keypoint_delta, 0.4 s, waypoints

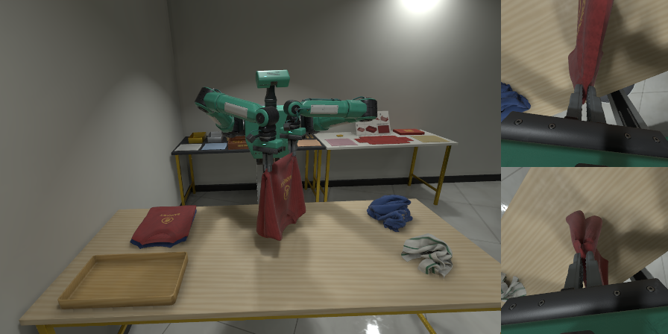R 58 381 1006, 1 100 0, -81 1 58, 6. L 186 381 1199, 2 100 -1, -82 2 58, 8. Base. Camera 797, -1 35 94, 100 3 0

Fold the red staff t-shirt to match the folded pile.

R478499521498501491501501507 L522499481508500501493500497
